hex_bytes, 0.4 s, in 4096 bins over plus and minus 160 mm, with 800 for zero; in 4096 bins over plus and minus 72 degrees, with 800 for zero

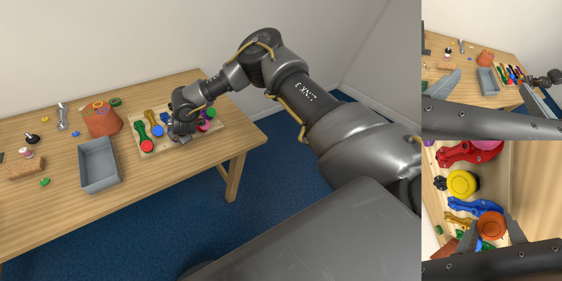R -144 572 523, -27 82 51, 53 57 -63, 47. L -530 267 69, 3 31 95, 97 -25 5, 110. Base. Camera 618, 0 76 65, 100 0 0

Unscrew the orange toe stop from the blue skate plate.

8018008008057F82B5ACD800800800800800800000800800800
